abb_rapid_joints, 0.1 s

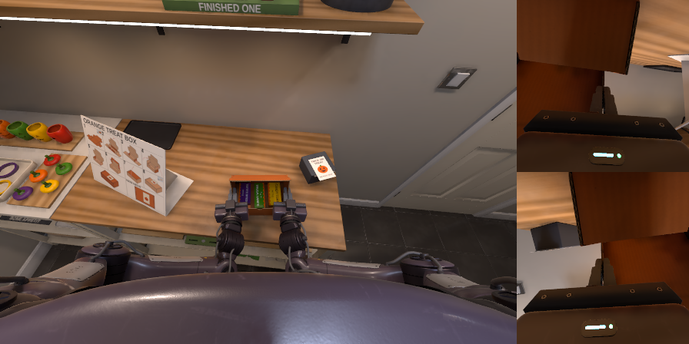R joints 18 29 -91 87 74 -28 39, 479 -110 114, 97 -3 -25, 4 100 4, 2. L joints 24 25 -100 84 81 -35 40, 477 96 113, 97 6 -24, -7 100 -5, 2. Torso joints 933. Base. Head 0 56. Camera 125 0 772, 56 0 -83, 0 -100 0
T_ROB_R: MoveAbsJ [18.3,29.2,-90.9,87.3,73.9,-28.2,38.6], vmax, fine, tool0;
T_ROB_R: g_MoveTo 2.2;
T_ROB_L: MoveAbsJ [24.3,25.0,-100.3,83.6,81.0,-35.1,40.1], vmax, fine, tool0;
T_ROB_L: g_MoveTo 2.3;
Set_torso [932.9];
Set_base [0.0,0.0,0.0];
Set_head [-0.1,55.9];

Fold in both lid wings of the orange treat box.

T_ROB_R: MoveAbsJ [18.3,29.5,-91.1,87.7,73.6,-28.0,38.6], vmax, fine, tool0;
T_ROB_R: g_MoveTo 20.3;
T_ROB_L: MoveAbsJ [24.3,25.0,-100.3,83.5,81.0,-35.2,40.0], vmax, fine, tool0;
T_ROB_L: g_MoveTo 0.0;
Set_base [-0.1,0.0,0.0];
Set_head [0.0,55.9];
